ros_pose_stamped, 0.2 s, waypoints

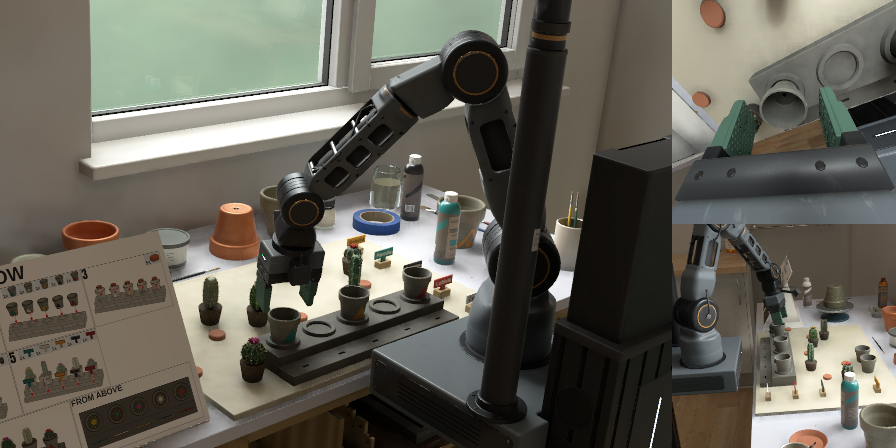R 337 252 126, 20 -6 -98, -26 -96 0, 68. Base. Camera -858 1238 846, 69 -63 -35, -65 -75 7
pose: {position: {x: 0.3374, y: 0.2519, z: 0.1263}, orientation: {x: 0.986, y: -0.133, z: 0.101, w: 0.015}}
gripper: {position: 0.0680}
base: {forward: 0.0000, left: 0.0000, turn_left: 0.000}

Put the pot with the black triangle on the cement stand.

pose: {position: {x: 0.3683, y: 0.2285, z: 0.1421}, orientation: {x: 0.972, y: -0.215, z: 0.090, w: 0.022}}
gripper: {position: 0.0695}
base: {forward: 0.0001, left: 0.0000, turn_left: -0.001}
